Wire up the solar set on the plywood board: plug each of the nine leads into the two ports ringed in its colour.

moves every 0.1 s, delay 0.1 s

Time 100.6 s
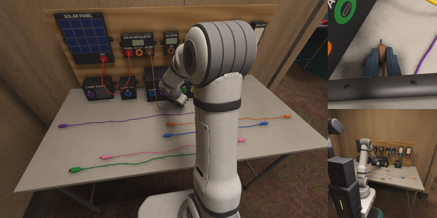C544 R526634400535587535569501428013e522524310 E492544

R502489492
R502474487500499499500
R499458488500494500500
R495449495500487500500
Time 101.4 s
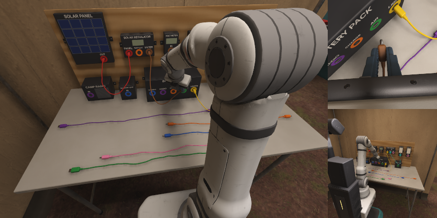C544 R521601402521587545591500458013e527517290 E492544

R481441538500467500500
R481444541500467500500
R482452539500470500500
R485462533501476500500
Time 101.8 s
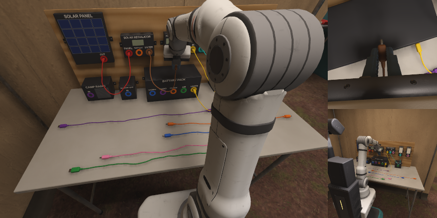C544 R513576419498587549600500505013e528519296 E492544

R491478520501486500500
R496492508
R499499501500499500500
hold
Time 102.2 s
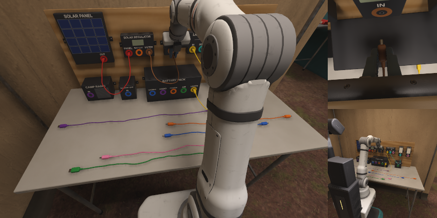C544 R511572422494587549599500513013e528520301 E492544

hold
R501501510
R501501520
R500502525
R499500522
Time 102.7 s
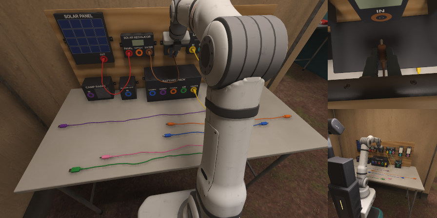C544 R512573428494587549599500513013e527522307 E492544

R498499517
R498500515
R498500513
R498499512
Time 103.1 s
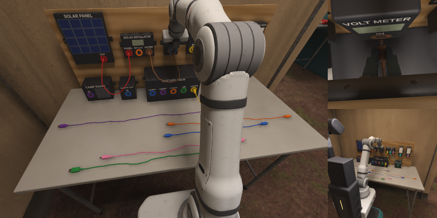C544 R511573434494587549599500513013e526525314 E492544

R498501513
R498501514
R498501511
hold
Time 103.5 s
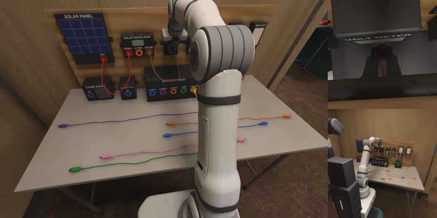C544 R511572437494588547599500513013e526527318 E492544

hold
hold
hold
R500501505
R501501499
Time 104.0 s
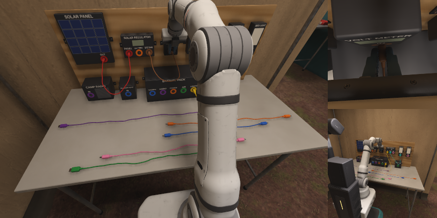C544 R511572437494588547599500513013e526527317 E492544

R501501498
hold
R501501498
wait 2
R501501498499500500515
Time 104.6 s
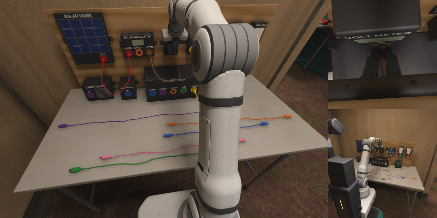C544 R511573436493586550599500513013e526526314 E492544

hold
hold
hold
R500494493
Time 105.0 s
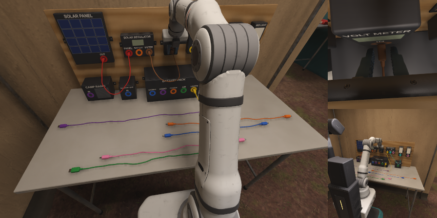C544 R511573436493587549599500513028e526526315 E492544

R500485483500499500500
R490480472500495500505
R473485465500490500500
R454494463500484500500
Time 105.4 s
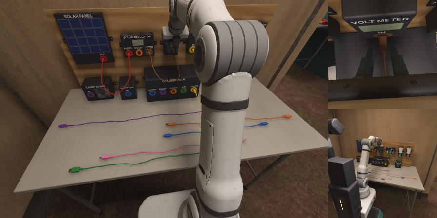C544 R508568428491587549598500518029e526522306 E492544

R442499461500480500500
R437503461500477500500
R435504461499477500500
R435507462499477500500
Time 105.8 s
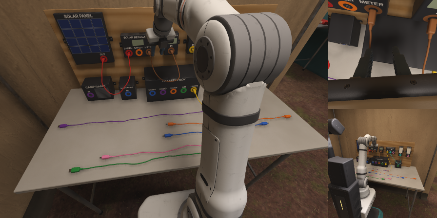C544 R485567413478587545590499544033e523519296 E492544

R434510463499477501500
R435515464500477501500
R435519466500477501500
R436524467500477500500
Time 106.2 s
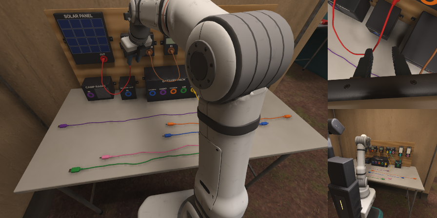C544 R459572398466587536572499570033e519519293 E492544

R437527469499477501500
R438530469499478501500
R439533471500478501500
R439535471500478500500
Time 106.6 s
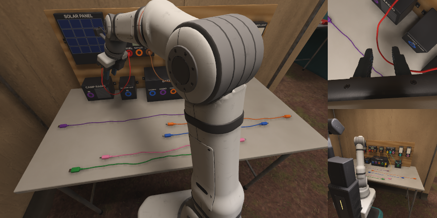C544 R434583385456587523547500588033e511521297 E492544

R440536473500479500500
R441537473500479501500
R442539474500479501500
R443540475499480501500
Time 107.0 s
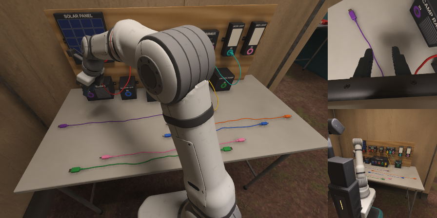C544 R410598374451587510519500598033e498527303 E492544

R443542476499480500500
R448538477500481500500
R455533480500484501500
R469523487500489501500
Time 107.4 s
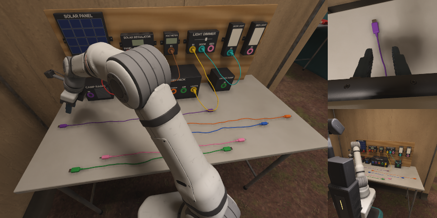C544 R386615364451587495489500599033e483537310 E492544

R485512494
hold
hold
hold
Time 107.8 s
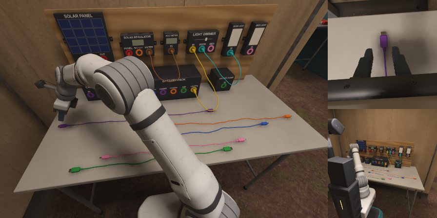C544 R382618362451587493485500599033e480540311 E492544

hold
hold
R501499501
hold
hold
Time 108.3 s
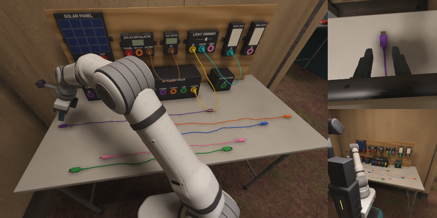C544 R382618363451587493485500599033e480540311 E492544

hold
R492511499
R485522499500501500500
R481529498500502500500
R485525499
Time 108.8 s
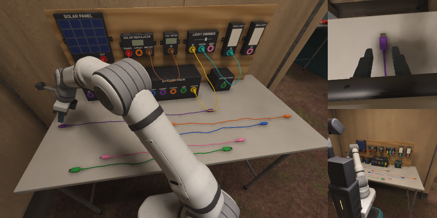C544 R378624362451587493486500599033e476544312 E492544

R489520499500501500500
R493517499
R496514499
R498513499
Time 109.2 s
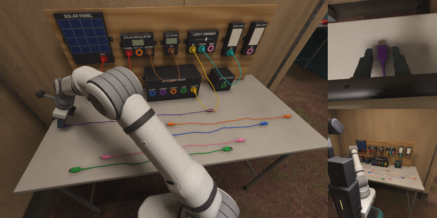C544 R374632362451587493487500599033e472548313 E492544

R499509500
hold
hold
R500502500500500500467
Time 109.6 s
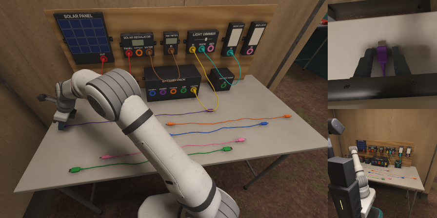C544 R373634362451587494487500599033e471549314 E492544

hold
hold
hold
hold
hold
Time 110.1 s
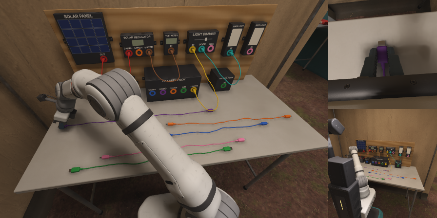C544 R373634362450587494487500599017e471549314 E492544

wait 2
R499488500500501500500
R497475497500502499500
R489467488500507498500
R480472476500513496500
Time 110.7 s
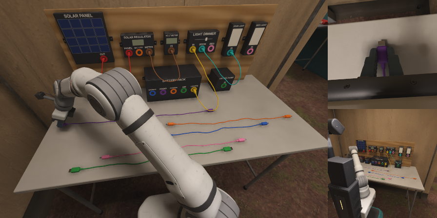C544 R373628361451587495489500599017e472546311 E492544

R470481466500518495500
R467487461500521494500
R467495462500521494500
R470497466500519494500
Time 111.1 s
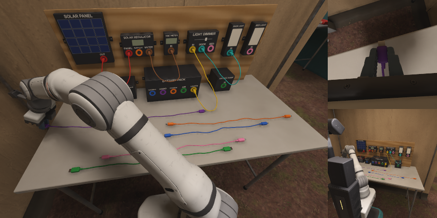C544 R360621346459591508518500598017e465547301 E492544

R477500473499516496500
R485500482499515497500
R497500498499520498500
R508497514499526500500
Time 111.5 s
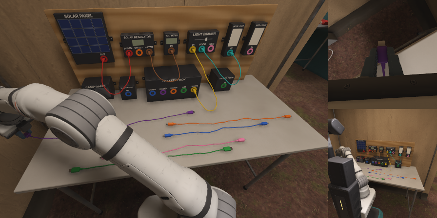C544 R353621338465593514537500593017e459552296 E492544

R524497533500528502500
R536495548502528503500
R542497555503527503500
R543500556504527502500
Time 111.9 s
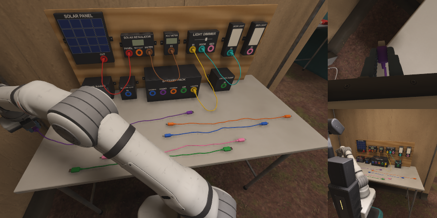C544 R363619352471592527569501572017e464547300 E492544

R543503556504526502500
R543505556504526502500
R543507555504526502500
R542508553505525501500
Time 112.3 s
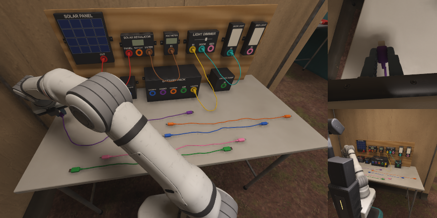C544 R380621375480589541590501543017e470545306 E492544

R538508547504522501500
R531507537503518500500
R518504522502511500500
hold
